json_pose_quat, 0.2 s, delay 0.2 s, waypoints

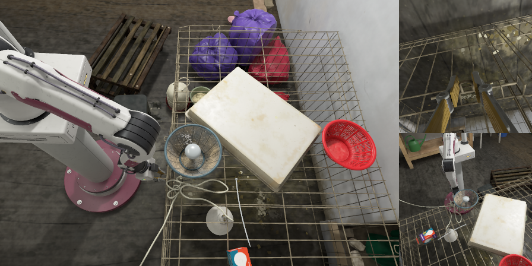R 398 -105 388, 40 0 -92, 1 100 0, 25. Camera 494 -389 1510, 8 43 -90, 100 -1 8
{"arm": {"position": [0.398, -0.105, 0.388], "rotation": [0.204, 0.006, 0.979, -0.001], "gripper": 0.025}}

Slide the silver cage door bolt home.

{"arm": {"position": [0.399, -0.089, 0.389], "rotation": [0.209, -0.001, 0.978, -0.001], "gripper": 0.020}}
